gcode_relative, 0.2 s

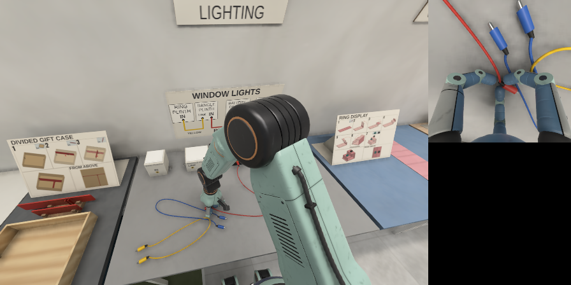R 347 160 0, -10 0 -100, -11 99 1, 15, tips 0 -15 133, 14 8 132, -13 8 132. Base. Head -9 43. Camera 55 197 704, 72 -12 -68, -16 -99 0

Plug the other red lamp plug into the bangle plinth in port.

G91 G1 X0.9 Y0.3 Z-1.8 A0.4 B-3.8 C-1.3 S8.1
M100 (thumb) 0.0 2.7 0.0
M100 (index) -1.4 -0.9 0.0
M100 (middle) 1.5 -0.7 -0.1
